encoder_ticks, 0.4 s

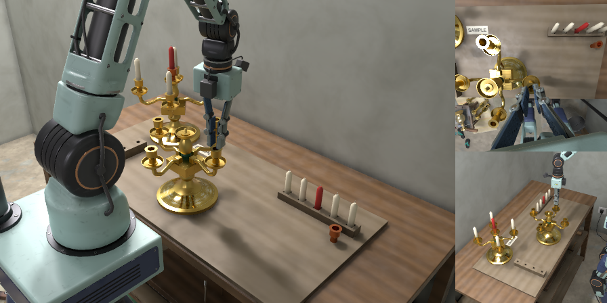R joints 2 19 19 117 -7 45 5, 435 108 1042, 0 3 -100, 27 -96 -2, 14. Torso joints 441. Base. Camera -275 -616 1613, 62 60 -51, 70 -71 1
2075,2268,2264,3376,1970,2557,2102,14,441,0,0,2048

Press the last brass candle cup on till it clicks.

2071,2284,2260,3382,1963,2536,2107,14,441,0,0,2048
